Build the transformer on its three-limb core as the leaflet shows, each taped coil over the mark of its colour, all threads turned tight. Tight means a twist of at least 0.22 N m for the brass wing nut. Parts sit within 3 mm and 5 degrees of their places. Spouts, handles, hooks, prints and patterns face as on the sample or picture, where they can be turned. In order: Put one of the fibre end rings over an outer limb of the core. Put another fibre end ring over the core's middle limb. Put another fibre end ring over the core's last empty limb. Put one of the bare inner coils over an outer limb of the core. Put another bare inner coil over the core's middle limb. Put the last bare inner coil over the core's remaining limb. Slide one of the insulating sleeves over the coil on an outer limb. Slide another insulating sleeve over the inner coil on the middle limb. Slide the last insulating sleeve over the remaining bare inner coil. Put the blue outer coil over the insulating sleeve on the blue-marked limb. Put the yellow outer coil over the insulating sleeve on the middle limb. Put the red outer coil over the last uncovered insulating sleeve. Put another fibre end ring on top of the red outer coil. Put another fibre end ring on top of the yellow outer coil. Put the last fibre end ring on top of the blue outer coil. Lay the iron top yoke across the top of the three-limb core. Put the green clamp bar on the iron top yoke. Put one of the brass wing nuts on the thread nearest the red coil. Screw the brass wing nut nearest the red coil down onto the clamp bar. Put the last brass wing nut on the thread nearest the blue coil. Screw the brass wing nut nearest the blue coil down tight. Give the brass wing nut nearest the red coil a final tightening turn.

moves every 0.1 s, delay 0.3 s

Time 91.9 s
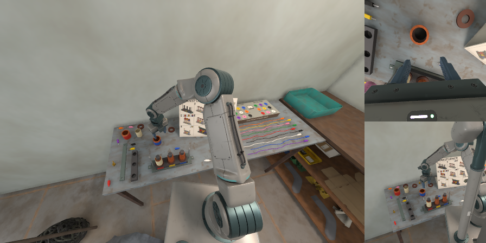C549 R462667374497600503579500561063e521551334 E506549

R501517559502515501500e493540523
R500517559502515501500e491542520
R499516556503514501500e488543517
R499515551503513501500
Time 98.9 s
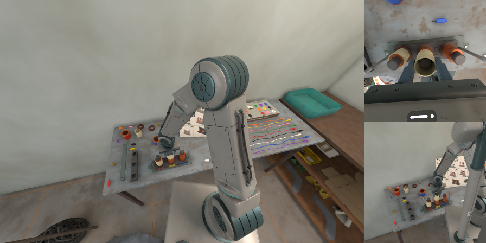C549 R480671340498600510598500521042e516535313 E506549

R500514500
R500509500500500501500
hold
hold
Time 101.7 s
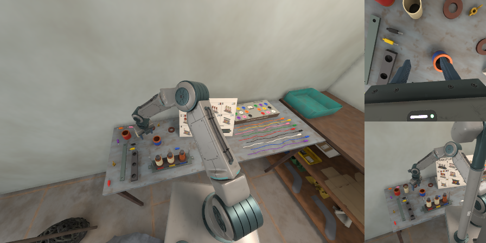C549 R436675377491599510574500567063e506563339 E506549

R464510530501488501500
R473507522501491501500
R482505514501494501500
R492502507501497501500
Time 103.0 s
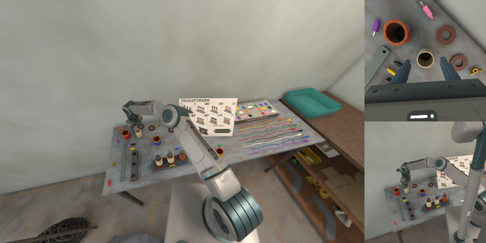C549 R413682396486599509554500584063e490595345 E506549

R500524499
R500517500
R500509500
hold
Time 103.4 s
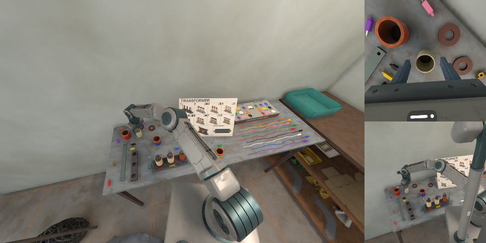C549 R413690396486599509554500584063e489599345 E506549

hold
hold
R501499500500500500475
hold
R500500500
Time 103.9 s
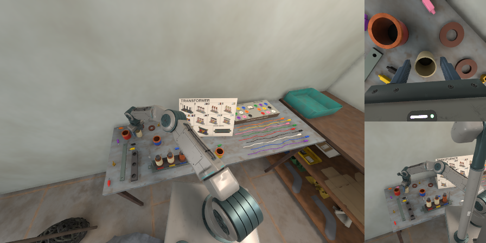C549 R413694396486599509554500584063e489602345 E506549

hold
R500496499
R502490499500499500494
R507481496500497500500
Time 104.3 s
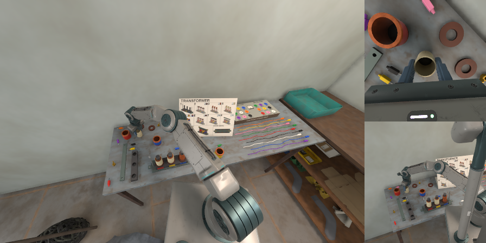C549 R413693396486599509554500584042e489602345 E506549

R515473491500493500500
R526469484500489500500
R536471478500485500500e542454507
R542476474500482500500e547457506
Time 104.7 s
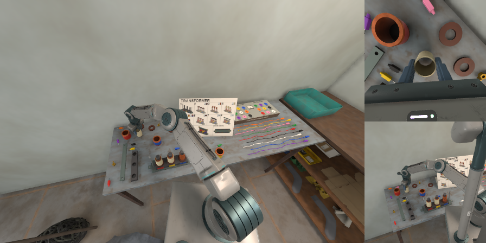C549 R414690396486599509552500585042e490598345 E506549

R544478472499480500500
R544480472499480499500
R544482472499480499500
R544484472500480500500
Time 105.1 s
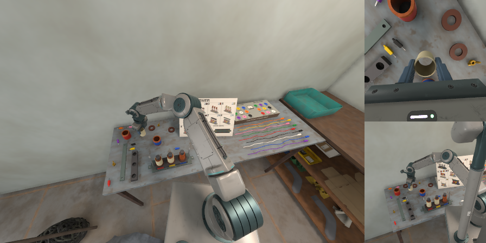C549 R426679388484598507535499593042e505580348 E506549

R544484472500480500500
R545485472499481500500e544478492
R544485472499481499500e544482491
R544486473499481499500
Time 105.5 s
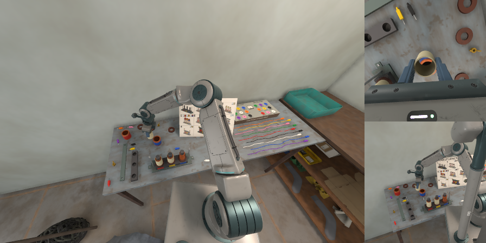C549 R444672377483598502509499600042e523567346 E506549

R544485473500480500500
R544485472499480500500
R545485472499480500500
R545486473499481499500
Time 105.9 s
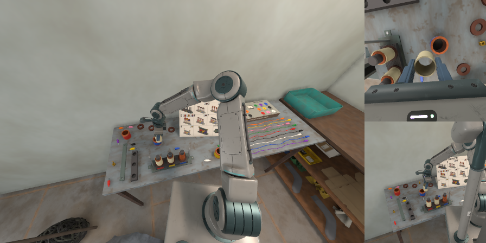C549 R461665365483599498482499598042e539558342 E506549

R544487473500481500500e542489480
R542488474500481500500e541492480
R540490476499482500500e537494479
R532492480499486499500e529496481
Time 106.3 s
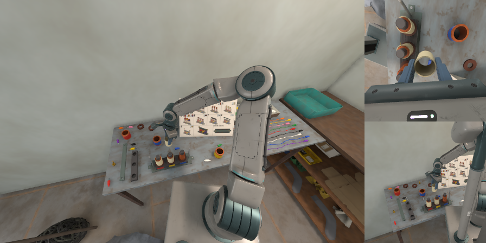C549 R479659354484599493456500590042e556551334 E506549

R522494486499490499500
R513497492
R506499497500498500500
hold
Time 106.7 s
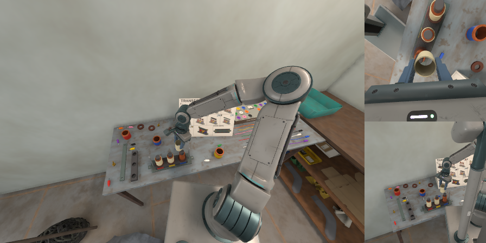C549 R494655345486598489436500577042e571548326 E506549

hold
hold
R500506501
R500514501
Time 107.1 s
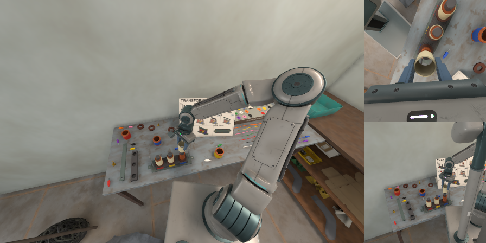C549 R498654342487599489433500574042e574547324 E506549

R500522501499500501500
R500526501
R500523500
R500518500
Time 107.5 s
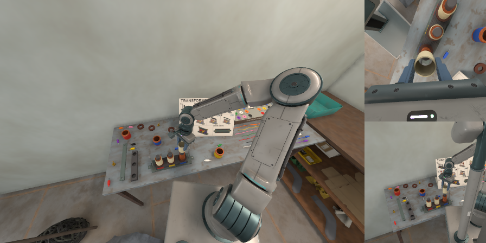C549 R498656343487599489433500574042e573548325 E506549

R500512500
R501509500
R500505500
hold
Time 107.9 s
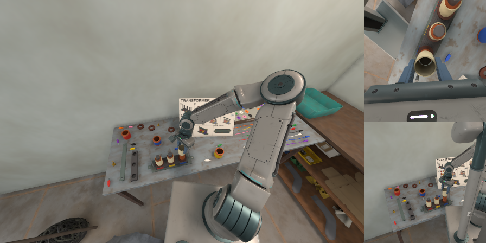C549 R498665343486598488433500574042e571552330 E506549

hold
hold
R500504500
R500511500
